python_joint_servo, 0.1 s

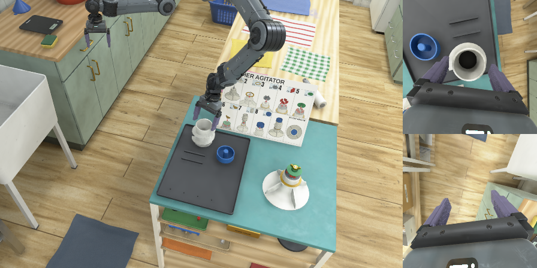R joints 15 -5 -1 88 18 -99 88, 529 -203 193, 8 13 -99, 97 -23 5, 94. L joints 19 88 -96 122 5 -44 -63, 189 445 124, 29 17 -94, 51 -86 0, 92. Torso joints 688. Base. Camera 638 1391 1238, -28 -60 -75, -93 37 4
right.servo_j([0.260, -0.086, -0.021, 1.531, 0.314, -1.720, 1.531])
right.gripper.move(0.094)
left.servo_j([0.331, 1.535, -1.671, 2.123, 0.086, -0.760, -1.104])
left.gripper.move(0.092)
torso.move(0.688)
base.move(0.000, 0.000, 0.000)

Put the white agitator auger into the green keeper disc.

left.servo_j([0.328, 1.507, -1.669, 2.084, 0.085, -0.749, -1.100])
